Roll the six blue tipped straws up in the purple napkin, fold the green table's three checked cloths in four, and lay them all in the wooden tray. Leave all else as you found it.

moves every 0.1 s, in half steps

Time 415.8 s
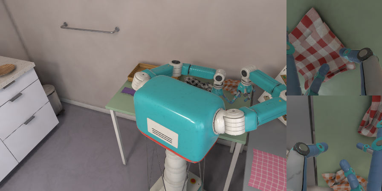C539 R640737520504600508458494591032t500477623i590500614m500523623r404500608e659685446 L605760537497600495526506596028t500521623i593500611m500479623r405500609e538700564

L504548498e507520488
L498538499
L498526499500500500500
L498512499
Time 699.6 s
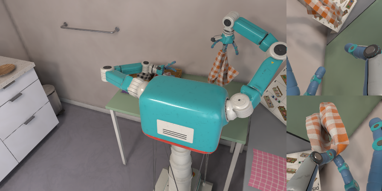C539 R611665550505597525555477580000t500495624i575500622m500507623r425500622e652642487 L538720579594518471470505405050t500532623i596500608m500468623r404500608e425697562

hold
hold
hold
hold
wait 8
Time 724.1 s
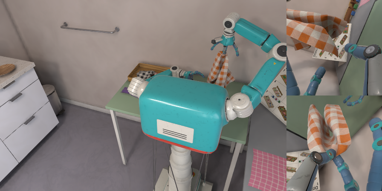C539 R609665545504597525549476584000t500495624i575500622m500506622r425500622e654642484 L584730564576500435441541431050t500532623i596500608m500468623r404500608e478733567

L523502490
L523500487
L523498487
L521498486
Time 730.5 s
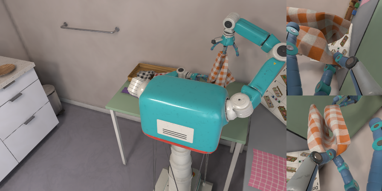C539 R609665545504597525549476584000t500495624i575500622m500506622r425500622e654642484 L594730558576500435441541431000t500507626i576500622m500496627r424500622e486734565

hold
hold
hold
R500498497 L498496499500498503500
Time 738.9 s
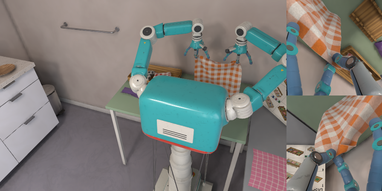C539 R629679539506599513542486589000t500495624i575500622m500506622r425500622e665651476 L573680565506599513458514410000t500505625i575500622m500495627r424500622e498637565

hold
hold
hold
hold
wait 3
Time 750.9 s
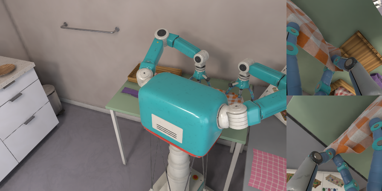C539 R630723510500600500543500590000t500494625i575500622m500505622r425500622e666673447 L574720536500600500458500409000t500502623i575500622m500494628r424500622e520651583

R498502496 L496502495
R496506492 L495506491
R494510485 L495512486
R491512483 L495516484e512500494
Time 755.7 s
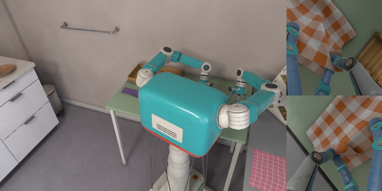C539 R637756527482591462538542582000t500494625i575500622m500505622r425500622e652695476 L583756552482591462462458418000t500502623i575500622m500494628r424500622e525685588

R504506505 L501508506
R505510509496500502500 L501510508497500500500
R506514512496500502500 L503512512496500502500
R506516512496500502500 L505516514494500501500
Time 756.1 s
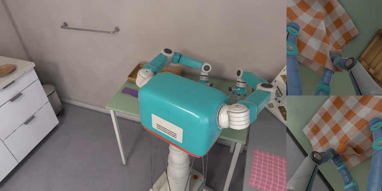C539 R639760530481589459537545581000t500494625i575500622m500505622r425500622e649697479 L584759555481589459462455419000t500502623i575500622m500494628r424500622e526688587

R506516512496500502500 L505518514494500501500
R506516512494500501500 L503518512496500502500
R506514512494500501500 L504516511496500502500
R504512511 L504516511496500502500
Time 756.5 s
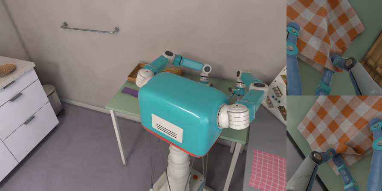C539 R640764532479587456537549579000t500494625i575500622m500505622r425500622e642700485 L585764558480587455463451421000t500502623i575500622m500494628r424500622e527692586

R502510507497500500500 L504512508
R502508504 L502508504
R500504503 L500504503500500500500
L499502502
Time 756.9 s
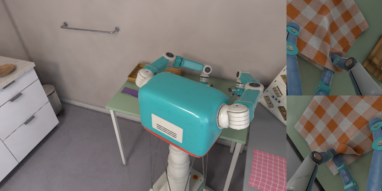C539 R641766534479587455537550578000t500494625i575500622m500505622r425500622e638701488 L586766559479587455463450421000t500502623i575500622m500494628r424500622e528695585

hold
R500496497500500500500
hold
Rt500517489i502500499m500482487r498500499 Lt500487491i502500499m500530482r498500499
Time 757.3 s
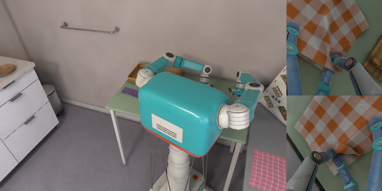C539 R641765533479587455537550578000t500494625i575500622m500505622r425500622e638701488 L586766559479587455463450421000t500502623i575500622m500494628r424500622e528695585

Rt500504495i510500495m500495495r490500494 Lt500500496i510500494m500513491r491500495
Rt500489498i513500493m500511500r488500494 Lt500515500i514500492m500492496r486500492
Rt500484499i517500489m500517501r483500488 Lt500520501i517500488m500482497r484500490
Rt500484500i513500491m500519502r488500492 Lt500520501i513500491m500480495r487500491
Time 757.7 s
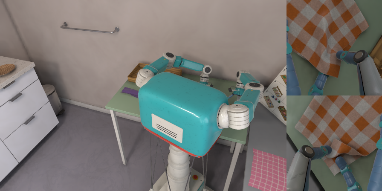C539 R641765533479587455537550578021t500482623i591500613m500516622r409500613e638701488 L586766559479587455463450421018t500518623i591500613m500486624r409500613e528695585

Rt500492500m500511501r495500496 Lt500510500m500486498
Rt500498500m500504501r497500497 Lt500502500m500495499
Ri501500499r497500497 Lm500499501
hold
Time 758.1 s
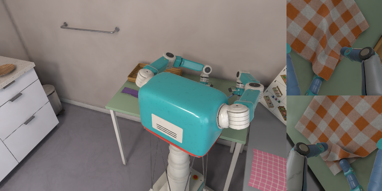C539 R641765533479587455537550578032t500477623i596500609m500523623r405500610e638701488 L586766559479587455463450421032t500523623i596500609m500477623r404500609e528695585

hold
hold
Ri502500498
hold
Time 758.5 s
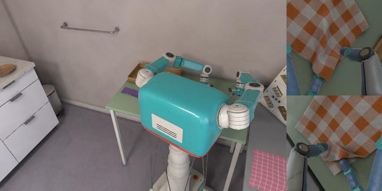C539 R641765533479587455537550578032t500477623i595500610m500523623r404500608e638701488 L586766559479587455463450421032t500523623i596500609m500477623r404500609e528695585

hold
hold
hold
hold
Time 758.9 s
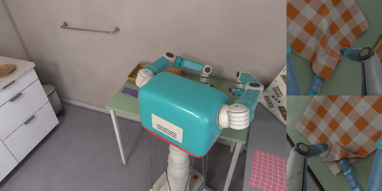C539 R641765533479587455537550578032t500477623i595500610m500523623r404500608e638701488 L586766559479587455463450421032t500523623i596500609m500477623r404500609e528695585

hold
Rt500492500m500508500
R498498499503500500500t500487500m500514500
R498498499507500498500 L500496500
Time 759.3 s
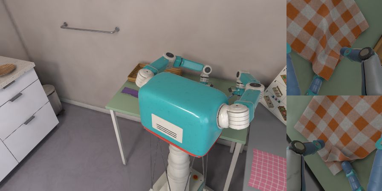C539 R641766534479587456537549579050t500468623i595500610m500531623r404500608e638701488 L585766559479587455463450421032t500523623i596500609m500477623r404500609e528695585

R498498499507502498500
R500498497508502496500 L500496500
R497498498508502496500t500499500 L500498503
R498498496508502496500 L500498503501500498500
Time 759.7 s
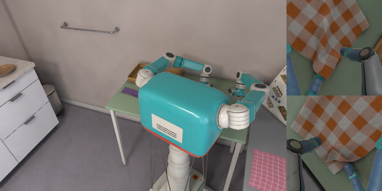C539 R640766534481590461539543581059t500464623i595500610m500536623r404500608e643701484 L586766560479587455463450421032t500523623i596500609m500477623r404500609e528695585

R500498497508500496500 L499498502
R498496499508500496500 L499498502503500500500
R497496498508502496500 L499498502
R497498498508502496500 L499496502
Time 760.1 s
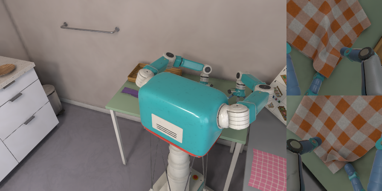C539 R640766533484593466541537583059t500464623i595500610m500537623r404500608e647700480 L586766560480588456463452421032t500523623i596500609m500477623r404500609e528695585

R498498496508502496500e517490488 L499496502
R498498499508502496500 L500496503501500498500
R498496499508502496500
R497496498508500496500 L499496502503500500500
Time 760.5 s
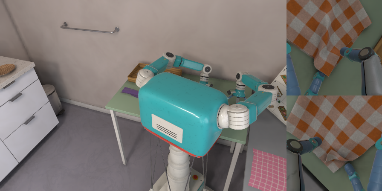C539 R640766533487595473543530585059t500464623i595500610m500537623r404500608e650698477 L586766561480588457462452421032t500523623i596500609m500477623r404500609e528695585

R498498496508500496500 L499498502
R498498496508502496500
R498498499509502495500 L499498502501500498500
R498498499509500495500 L499498502
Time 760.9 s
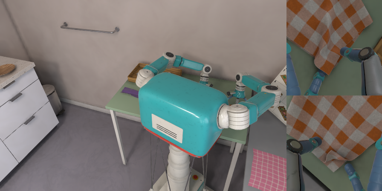C539 R640766533490597478545524586059t500464623i595500610m500537623r404500608e653697474 L586766562480588458462453420032t500523623i596500609m500477623r404500609e528694585

R498498499508500496500 L499498502
R500498497508502496500 L500498503
R497498498508502496500 L500496503503500500500
R497498498508502496500 L500496503
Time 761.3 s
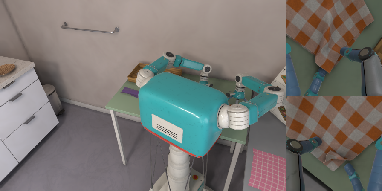C539 R640766533493599485547516587059t500464623i595500610m500537623r404500608e655697471 L586766563481589459462454419032t500523623i596500609m500477623r404500609e528694585

R498498499508504496500 L500496503
R500500497508504496500 L500496503501500498500
R500500497508502496500 L500496503
R500498497508502496500 L500496503503500500500
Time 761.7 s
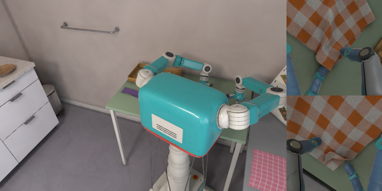C539 R640767533496600491549510587059t500464623i595500610m500537623r404500608e657697469 L587766564481589459462455419032t500523623i596500609m500477623r404500609e528694586

R498498499508504496500 L500496503503500500500
R498500499508504496500 L500496503
R500500497508502496500 L499496504501500498500
R500500497508502496500 L500496503
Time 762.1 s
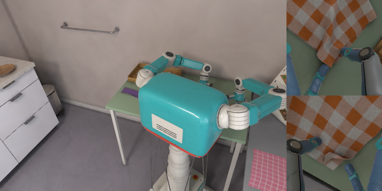C539 R640767533499600498551503586059t500464623i595500610m500537623r404500608e659697466 L587766565482590461462457418032t500523623i596500609m500477623r404500609e528694586

R497498498508502496500 L500496503503500500500
R498498499508502496500 L500498503503500500500
R500500497506504495500 L500498503
R500500497506504495500 L500496503501500498500
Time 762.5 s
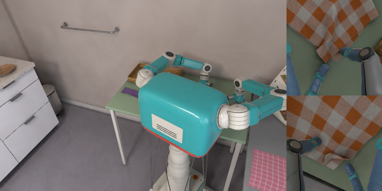C539 R640768533502600503553496585059t500464623i595500610m500537623r404500608e660697464 L587766566482591462462458418032t500523623i596500609m500477623r404500609e528693585

R498498499508502496500 L500496503
R501498498507504498500 L499496504503500500500
R507498501504506498500 L499494504504500498500e502488501
R509498505502508497500 L501492506504500498500
